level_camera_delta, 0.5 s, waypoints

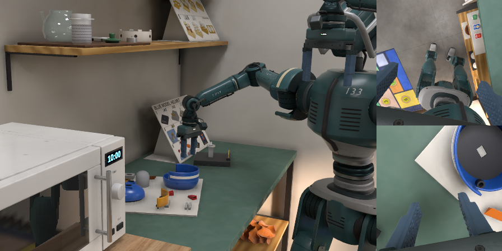R 12 503 1786, -3 100 1, -61 -1 -79, 52. L 342 111 1099, 0 100 0, -60 0 80, 110. Base. Camera 619, 0 21 98, 100 -2 0

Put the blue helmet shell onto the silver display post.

R482501457501453496500 L500500500
